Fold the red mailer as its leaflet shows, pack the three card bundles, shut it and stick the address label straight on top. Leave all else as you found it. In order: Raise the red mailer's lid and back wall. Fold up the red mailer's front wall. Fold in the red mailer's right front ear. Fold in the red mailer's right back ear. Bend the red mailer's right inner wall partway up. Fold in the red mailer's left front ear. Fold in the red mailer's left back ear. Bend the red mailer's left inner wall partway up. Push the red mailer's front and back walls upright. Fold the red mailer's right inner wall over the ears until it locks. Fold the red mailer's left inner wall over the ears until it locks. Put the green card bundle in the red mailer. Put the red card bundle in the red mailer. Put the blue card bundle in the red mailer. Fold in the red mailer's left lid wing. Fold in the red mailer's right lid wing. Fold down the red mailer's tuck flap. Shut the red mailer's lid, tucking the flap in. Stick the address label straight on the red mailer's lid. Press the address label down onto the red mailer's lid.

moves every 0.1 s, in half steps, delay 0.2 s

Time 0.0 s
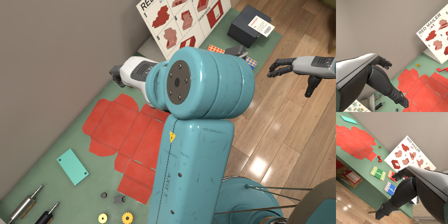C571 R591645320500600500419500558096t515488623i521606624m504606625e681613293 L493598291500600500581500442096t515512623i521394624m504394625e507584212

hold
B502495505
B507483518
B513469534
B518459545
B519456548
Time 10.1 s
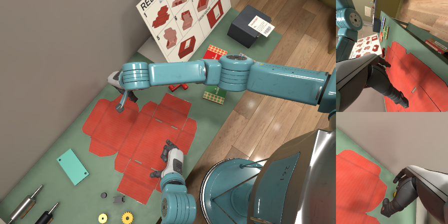C571 R463680326509599493424512564032t516514611i516579610m506543575e550641326 L497681270448582523458499409072t515512623i516395624m506456574e503656169

Rt500501498i500499499m500501500
Rt500502500i500497499m500500499 L500500500
R500500500500500500500t500507500i501493498m500500497
Rt501500498i500501499m500499500
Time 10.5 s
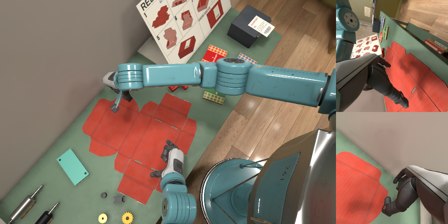C571 R459682327508599493423510563029t515516609i516577608m506544574e547638322 L497681270447582523458499409072t515512623i516395624m506456574e503656169

Rm500500501
R501508498 L500508500
R501524498t500498499 L500522500
R501534498 L500534500
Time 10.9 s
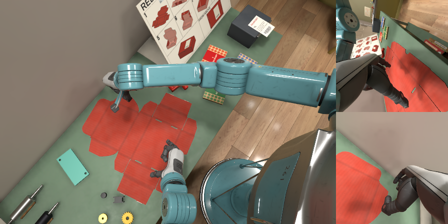C571 R459682327508599493423510563028t516517607i516577607m506543574e547638322 L497681270447582523458499409072t515512623i516395624m506456574e503656169

R501536498 L500536500
R501526498 L500538500
R503512499 L500542500
L500536500
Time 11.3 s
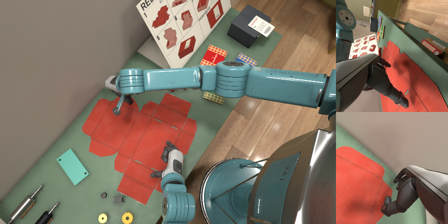C571 R459688327508599493423510563029t516516607i516578607m506544574e548641321 L497687270447582523458499409072t515512623i516395624m506456574e505658168

L501528498
R497504501 Lt504499501
L494524498t506498501
Lt508498502i506499501
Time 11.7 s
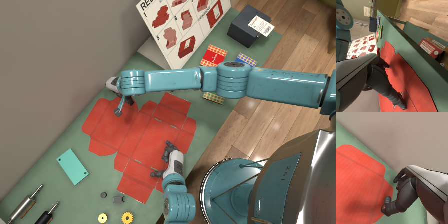C571 R460689327508599493423510563029t516516607i516578607m506544574e548641321 L498691271447581525458500409073t510514622i511395623m506456574e507660167

hold
Lt509498502i507500501
R495502503 Lt510497502i508499501
Lt511496502i509499501
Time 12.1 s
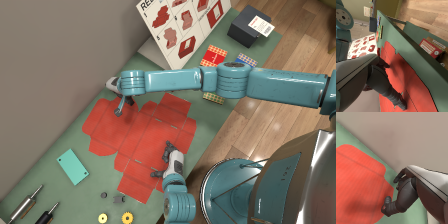C571 R460689327508599493423510563029t516516607i516578607m506544574e548641321 L498691271447581525458500409073t510514622i511395623m506456574e507660167

Lt511496502i509499501
Lt512496502i510500501
Li510500501
R497504501 Lt512496502
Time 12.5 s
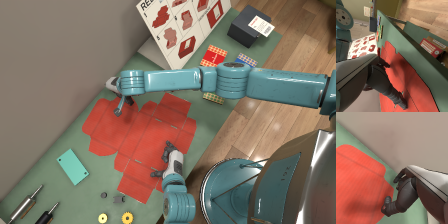C571 R460689327508599493423510563029t516516607i516578607m506544574e548641321 L497690271446581525458500409073t512513622i513394623m506456574e507660167

R497512501 Li510501501
R498520499 Lt512496502
R500520500 Li510501501
R501514498 Lt512495501
R506508495
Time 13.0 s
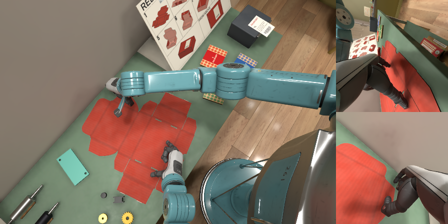C571 R460691327508599493423510563029t516516607i516578607m506544574e548642320 L497690271446580525458501409073t514513623i514394623m506456574e507660167

R509504490 Lt512495501
R509502492 Lt514495501i509502501
R507502492i500499500 Lt512494502
Lt512494502
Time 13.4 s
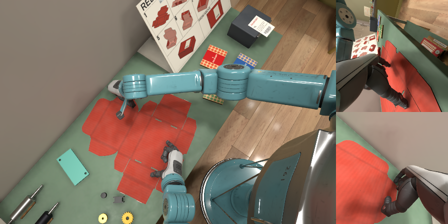C571 R461693325507600493423510563030t516516607i516578607m506544574e549644321 L497690271446580525458501409073t514513622i515393623m506456574e507660167

Lt513493502i509503501
Ri501494500
Ri501493499 Lt514493502i508505502
Ri501492499 Li508508503
Ri501491499 Lt515492502i508510504
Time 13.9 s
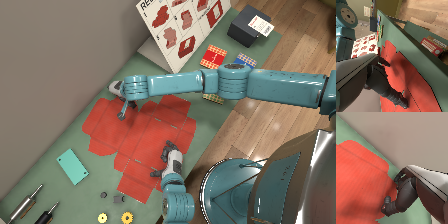C571 R462692325507600494423510563032t516516607i516582608m506544574e550645321 L497690271446580525458501409074t515514622i516393623m506456574e507660167

Li508512504
R501500496i501490499 Lt514491503i507513504
R502494494i501490498 Lt513491503i507514504
R502482492 Lt511490503i507515504
R505474491i502489497 Lt510489503
R507468490
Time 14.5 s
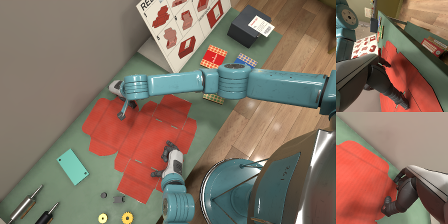C571 R462691325507600494423510563031t516516607i515581609m506544574e550645322 L497690271447580526457501410074t516515622i516396624m506456574e506660167

R512464489i502488497 Lt509488504i506514504
R514466488i502488497 Lt509487504
R515472486i502487496
R512484487 Lt510486504
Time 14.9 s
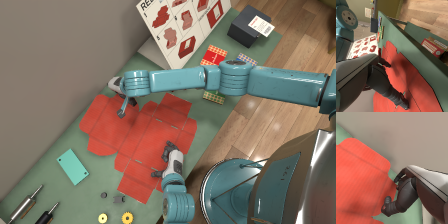C571 R463683324507600494423509564031t516516607i515581608m506544574e550644324 L497690271447581526457502410074t515515622i516396624m506456574e507660167

hold
Lt510486504
hold
R501510492 Lt510485504
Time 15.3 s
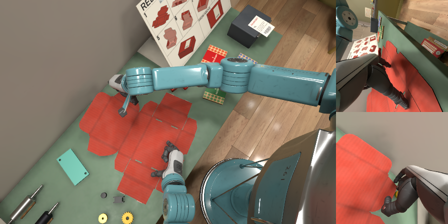C571 R465679324507600494424509564029t516516607i516578606m506544574e551643326 L497690271447581526458501409073t515514622i516396624m506456574e507660167

R492510504495490496500i501490499
R483514520489478496500
R480530531487470496500 Lt510485504
R479548533487466496500i500496500 Lt510484504
R488556525489466496500i499502501
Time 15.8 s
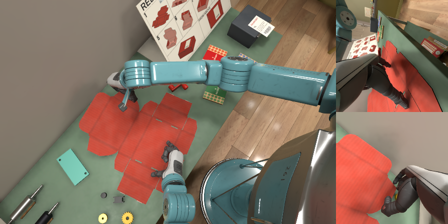C571 R463681326509599490418513556026t516516607i517571606m506544574e551642326 L497690271447581526458501409073t515514623i516395624m506456574e507660167

R498552514492470498500i499508502
R507534504496476499500i499508501 Li505515504
R514516496498482499500i499506501
R513498493494486500500 Lt510484504
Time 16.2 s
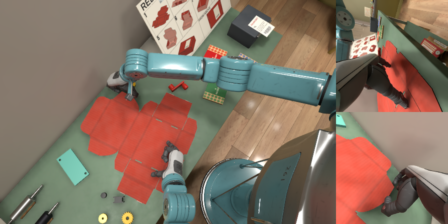C571 R462691330515598486408519534027t516516607i517573607m506544574e550640326 L497690271447581526458501409072t515513623i516395624m506456574e507660167

R508484496488488498500
R508460501479480500500 Lt511483504
R515438500473472504500
R527426496480478504500e521488540
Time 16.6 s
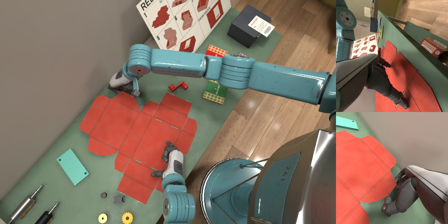C571 R465689329517597482405521523030t516516607i516578608m506544574e552642328 L497690271447581526458501409072t515513623i515395624m506456574e507660167

R538424487
R553426479
R563430472i500500499
R573440467 Lt511482504
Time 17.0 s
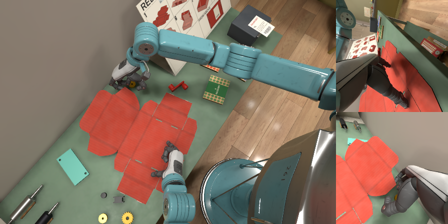C571 R470675327517595473402520508030t516516607i516578608m506544574e556640335 L497690271447581525458501409072t515513623i515395624m506456574e507660167

R580452465 Lt510482504
R586468460
R591480457i500499500
R594496456e552528527
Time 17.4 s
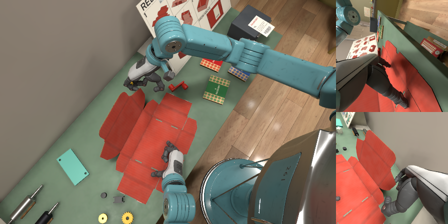C571 R488660319517595473402519508030t516516607i516579607m506544574e564645343 L497690271446581525458501409072t515513623i515395624m506456574e507660167

R593512458e559518533
R585528462i500498500e559522527 Lt510482504i506515504
R572538466497498497500
R544544474497484497500
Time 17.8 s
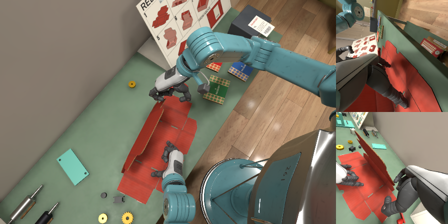C571 R508660310517595474402519508030t516516607i516578607m506544574e575650349 L497690271446581525458501409072t515513623i515395624m506456574e507660167

R514546481499466497500
R480548491501450498500 Lt509482504
R454548500500442500500
R442550505498442499500i500501500
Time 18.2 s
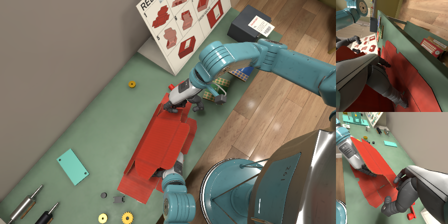C571 R516669305522595476402521492029t516516607i516577607m506544574e584655350 L497690271446581525458501409072t514513623i515395624m506456574e507660167

R442554505500442500500
R453550504500450500500
R466544502500462500500i500502501
R481530500500476500500
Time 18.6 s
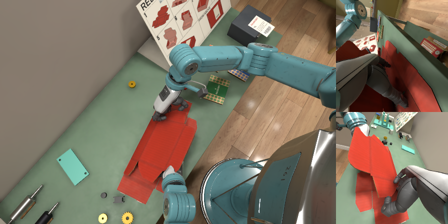C571 R507678306530594486412521456029t516516607i516576607m506544574e576654346 L497690271446581525458501409072t514512623i515395624m506456574e507660167

R491514503i499503502 Lt509482504
R492496527498498506500
R487482555494502511500 Lt508483504
R499474575491512514500
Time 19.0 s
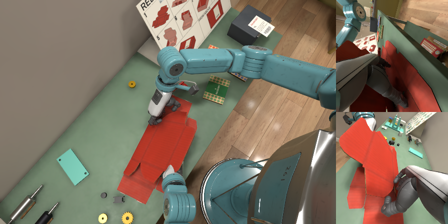C571 R502683307531595491422520440029t516516607i516577607m506544574e571653343 L497690271446580525458501409072t514512623i515395624m506456574e507660167

R520476582489524515500 L497528497t508484504
R544482575494536519500i500499500 L497514497
R561488559502544521500i500499499 L497494497t508485503
R563498507509544518500 L499482497
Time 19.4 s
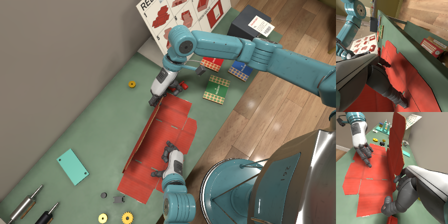C571 R504678322519596482414507449030t516516607i516579608m506544574e578653349 L497690271447581525458501409071t514512623i515395624m506456574e507660167

R554508448515542511500i500499499 L499478497t504494501
R548518408520544509500 L487480496495500490500t498508499i499500500
R548522394520548509500 L471486493488500477500t495513497i496488497
R537524388518550510500 L454492487480500462500t495512497i495486496
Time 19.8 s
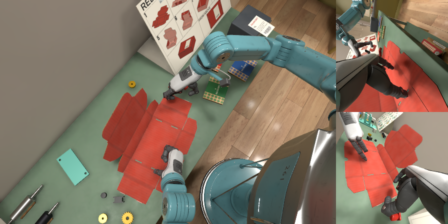C571 R515678320502599487402499479030t516516607i516578607m506544574e600657355 L497686270448582523458499409051t521498626i521409628m506456574e505659168

R517526388514550509500 L438492483475500448500t496507498i496489497
R494530393509546505500 L432490483474500443500
R480530404504542501500e437556381 L435492486476500444500
R477524426502532501500e455540398 L459510491484500459500
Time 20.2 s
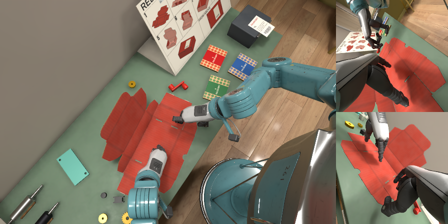C571 R521684297494600500401494515030t516516607i516578607m506544574e596669342 L487685267475596509458498409071t516512623i516395624m506456574e499650172

R481518448502520501500 L481530494491498481500
R490512472500510500500 L495544496495498494500
R497504491500504500500 L498544499
R500502500 L500530500
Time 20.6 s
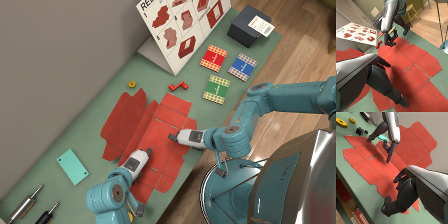C571 R518688283493600502406493534030t516516607i516578607m506544574e586678322 L481687265499600500457499410072t515512623i515395624m506456574e495647180

L501524498
hold
hold
R495516503 Lt500498501
